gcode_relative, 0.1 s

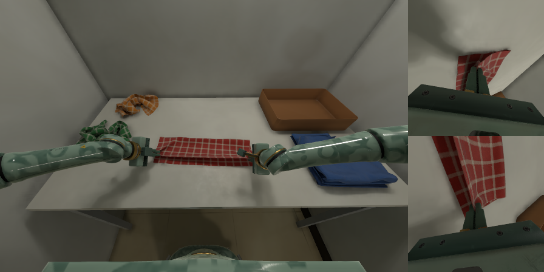R 474 -210 35, 55 2 -84, 84 -3 54, 2. L 499 214 39, 46 -37 -80, 86 -4 51, 2. Base. Head 0 49. Camera 151 0 554, 66 0 -75, 0 -100 0

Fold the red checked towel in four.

T1 G91 G1 X-4.5 Y0.0 Z-3.7 A0.2 B-0.8 C0.1 S0.0
T2 G91 G1 X-4.1 Y0.3 Z-3.9 A0.3 B-0.5 C0.2 S0.0
